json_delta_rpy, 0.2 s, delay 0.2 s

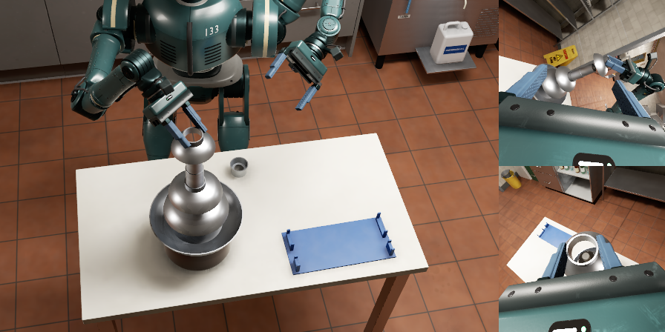R 556 40 1236, 47 64 -61, 80 -60 -1, 48. L 392 262 1232, 82 -52 -25, -22 -69 69, 110. Base. Camera 1576 140 2470, -60 2 -80, -2 100 4

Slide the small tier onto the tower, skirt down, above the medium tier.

{"right": {"position": {"x": 0.2, "y": 0.1, "z": -11.2}, "grip": 0.35}}
